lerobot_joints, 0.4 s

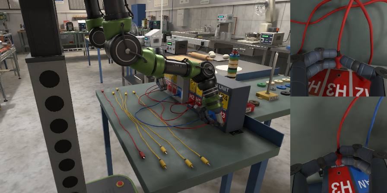R joints 0 0 77 -34 -69 -82, 482 -260 843, 15 15 -98, -9 99 14, 4, tips 0 -11 127, 12 10 130, -12 11 131. L joints -9 0 77 -34 -73 -74, 484 202 844, 16 -15 -98, 10 98 -14, 5, tips 0 11 127, 12 -11 130, -12 -11 131. Torso joints 819. Base. Camera -60 -850 1280, 35 86 -37, 92 -38 -1
{"right_j1.pos": 0.5, "right_j2.pos": -0.2, "right_j3.pos": 77.0, "right_j4.pos": -33.7, "right_j5.pos": -68.6, "right_j6.pos": -81.7, "right_grip.pos": 3, "right_thumb_x.pos": 0.0, "right_thumb_y.pos": -10.8, "right_thumb_z.pos": 126.9, "right_index_x.pos": 11.5, "right_index_y.pos": 10.0, "right_index_z.pos": 130.2, "right_middle_x.pos": -11.5, "right_middle_y.pos": 11.2, "right_middle_z.pos": 130.8, "left_j1.pos": -8.6, "left_j2.pos": 0.3, "left_j3.pos": 76.6, "left_j4.pos": -34.2, "left_j5.pos": -72.9, "left_j6.pos": -74.0, "left_grip.pos": 4, "left_thumb_x.pos": 0.0, "left_thumb_y.pos": 10.7, "left_thumb_z.pos": 126.8, "left_index_x.pos": 11.5, "left_index_y.pos": -10.8, "left_index_z.pos": 130.4, "left_middle_x.pos": -11.5, "left_middle_y.pos": -11.2, "left_middle_z.pos": 130.7, "t1.pos": 819.5, "forward.pos": 0.0, "left.pos": 0.0, "turn_left.pos": 0.0}

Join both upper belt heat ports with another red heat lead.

{"right_j1.pos": 0.6, "right_j2.pos": 3.9, "right_j3.pos": 72.6, "right_j4.pos": -33.3, "right_j5.pos": -69.5, "right_j6.pos": -82.4, "right_grip.pos": 0, "right_thumb_x.pos": 0.0, "right_thumb_y.pos": 2.5, "right_thumb_z.pos": 118.1, "right_index_x.pos": 11.5, "right_index_y.pos": -1.8, "right_index_z.pos": 123.5, "right_middle_x.pos": -11.5, "right_middle_y.pos": -1.6, "right_middle_z.pos": 122.9, "left_j1.pos": -7.9, "left_j2.pos": 3.9, "left_j3.pos": 72.4, "left_j4.pos": -34.0, "left_j5.pos": -72.3, "left_j6.pos": -75.0, "left_grip.pos": 0, "left_thumb_x.pos": 0.0, "left_thumb_y.pos": -1.9, "left_thumb_z.pos": 118.7, "left_index_x.pos": 11.5, "left_index_y.pos": 1.2, "left_index_z.pos": 123.4, "left_middle_x.pos": -11.5, "left_middle_y.pos": 1.9, "left_middle_z.pos": 122.7, "t1.pos": 819.5, "forward.pos": 0.0, "left.pos": 0.0, "turn_left.pos": 0.0}
